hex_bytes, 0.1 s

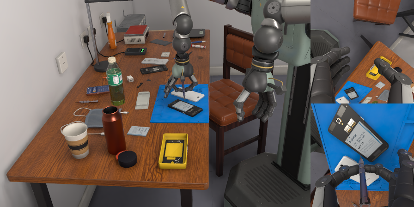R 70 704 1328, 0 100 8, -100 0 0, 5, tips 0 -13 129, 23 81 144, 0 10 131, -23 81 144. L 245 554 862, -16 98 -8, -90 -18 -40, 52, tips 0 36 145, 23 -34 146, 0 -34 146, -23 -34 146. Base. Camera 770, -4 49 87, 100 8 0

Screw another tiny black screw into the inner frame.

800800800800800800FFF80080080080080080080080080080080080080080080080080080095C800800800800800800800800800800800800800800800
